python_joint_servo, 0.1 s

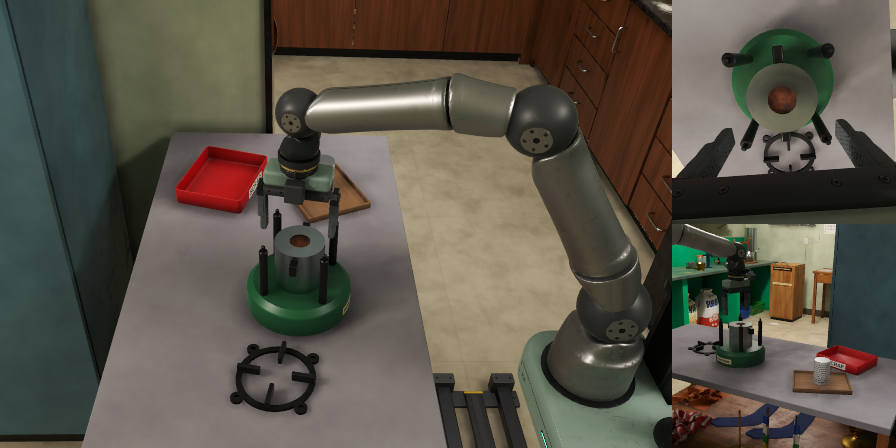R joints 6 25 -16 82 7 74 79, 563 -163 1007, 0 0 -100, -98 20 0, 110. Torso joints 417. Base. Camera 576 793 1753, -7 -79 -61, -100 5 5
arm.servo_j([0.110, 0.440, -0.272, 1.433, 0.119, 1.285, 1.386])
arm.gripper.move(0.110)
torso.move(0.417)
base.move(0.000, 0.000, 0.000)

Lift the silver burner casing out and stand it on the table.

arm.servo_j([0.167, 0.444, -0.243, 1.432, 0.107, 1.277, 1.359])
